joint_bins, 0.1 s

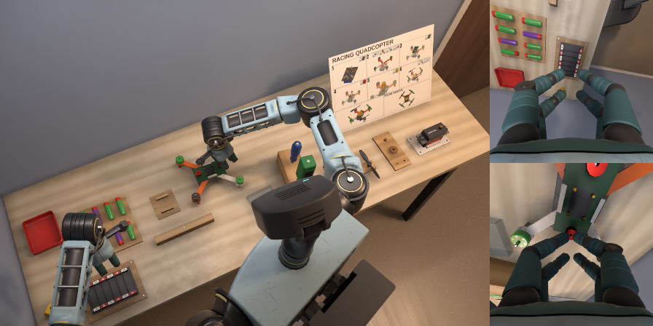R joints 85 40 -106 91 -100 79 -122, 492 -223 70, -2 -17 -99, 100 -8 0, 4, tips 18 -10 130, 19 10 131, -19 11 131, -19 -11 131. L joints 118 67 -109 115 -77 92 -144, 423 279 270, 0 0 -100, -98 18 0, 16, tips 19 16 131, 19 -16 131, -19 -16 131, -19 16 131. Torso joints 732. Base. Camera -68 323 1477, 31 -36 -88, -72 -69 3

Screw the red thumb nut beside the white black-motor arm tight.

127 127 129 126 129 128 135 9 128 129 128 128 126 127 128 126 127 128 130 128 128 127 128 127 128 128 128 38 128 128 128 128 128 128 128 128 128 128 128 128 128 128 128 128
